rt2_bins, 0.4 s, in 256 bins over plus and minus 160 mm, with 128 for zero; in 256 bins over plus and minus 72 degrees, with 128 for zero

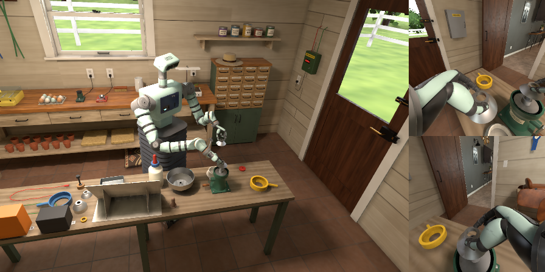R 627 -33 241, 39 63 -67, 86 -52 1, 16, tips 13 20 104, 13 58 105, 5 38 52. L 501 124 291, 42 -52 -75, -78 -62 0, 15, tips 12 -20 104, 12 -58 105, 5 -37 53. Base. Camera 1333 -1122 1274, -53 66 -54, 76 65 5

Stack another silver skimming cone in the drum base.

0 128 127 107 128 128 128 253 128 128 128 128 128 128 128 128 128 128 128 128 128 128 128 254 128 128 128 128 128 128 128 128 128 128 128 128
